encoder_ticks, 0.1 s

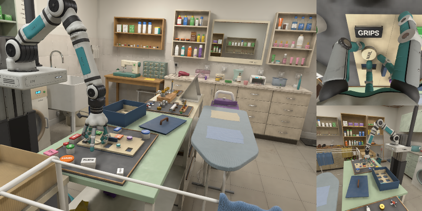R joints 4 47 112 0 21 -42, 527 -34 36, 0 0 -100, 79 61 0, 47, tips 0 -32 146, 94 -31 142, 18 25 146, -18 26 146, -94 -31 143. Torso joints 835. Base. Camera 1086 -906 519, -27 92 -27, 95 30 7
2096,2587,3321,2048,2281,1568,47,0,-32,146,94,-31,142,18,25,146,-18,26,146,-94,-31,143,835,0,0,2048

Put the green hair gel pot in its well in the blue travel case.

2099,2554,3337,2047,2299,1543,53,0,-34,146,107,-35,134,20,28,146,-20,28,146,-107,-35,134,835,0,0,2048
